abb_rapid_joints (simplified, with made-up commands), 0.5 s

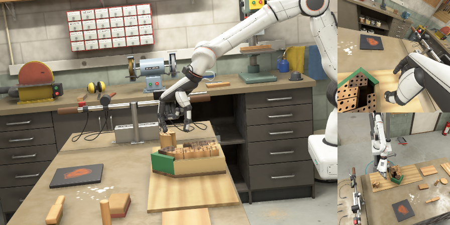R joints -5 12 105 -24 36 35, 686 55 139, 0 20 -98, 90 -42 -9, 47, tips 21 20 176, 21 114 178, 9 62 105, -14 57 94, -30 56 85. Torso joints 509. Base. Camera 432 1725 584, 16 -96 -22, -99 -14 -9
MoveAbsJ [-4.6,12.4,105.0,-24.3,35.7,35.5], v10, fine, tool0;
g_MoveTo 46.8;
Set_thumb [21.3,19.6,176.4];
Set_index [21.2,113.8,177.9];
Set_middle [8.6,61.7,105.1];
Set_ring [-13.9,56.8,93.8];
Set_little [-30.4,55.7,84.7];
Set_torso [508.6];
Set_base [0.0,0.0,0.0];

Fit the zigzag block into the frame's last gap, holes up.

MoveAbsJ [4.2,16.7,99.1,2.0,36.2,-12.7], v300, fine, tool0;
g_MoveTo 46.7;
Set_thumb [21.4,19.3,176.4];
Set_index [21.2,113.9,178.0];
Set_middle [8.4,61.9,104.9];
Set_ring [-14.0,56.9,93.7];
Set_little [-30.2,55.7,84.7];
Set_base [0.0,-0.1,0.0];
